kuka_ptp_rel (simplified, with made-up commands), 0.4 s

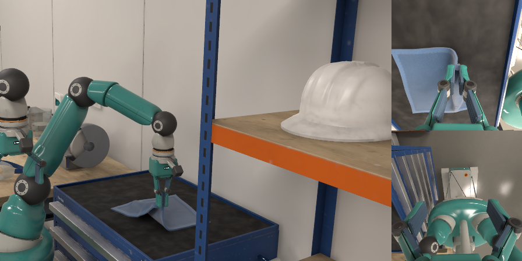R joints -42 36 56 -15 102 41, 437 31 1195, 0 0 -100, 0 -100 0, 96. L joints 30 6 94 -18 71 -36, 369 474 1052, 0 0 -100, -17 -99 0, 6. Torso joints 530. Camera 1561 -313 1597, -78 59 -22, 59 80 4

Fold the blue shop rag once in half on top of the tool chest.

R: PTP_REL {A1 0.02, A2 -0.17, A3 0.23, A4 0.01, A5 -0.10, A6 0.00}
L: PTP_REL {A1 2.71, A2 3.60, A3 -9.89, A4 1.01, A5 5.15, A6 -4.66}
L: GRIP(4.1)
